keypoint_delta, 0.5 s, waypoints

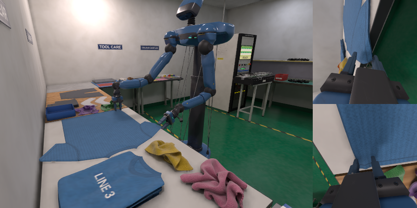R -365 483 1417, -1 100 0, -83 -1 -55, 38. L 28 496 1065, -69 42 -59, 31 91 29, 48. Base. Camera 1278, 0 29 96, 100 1 0

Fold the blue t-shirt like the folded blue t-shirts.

R495503498486500488519501510 L499499500493476493509523508 B500500500
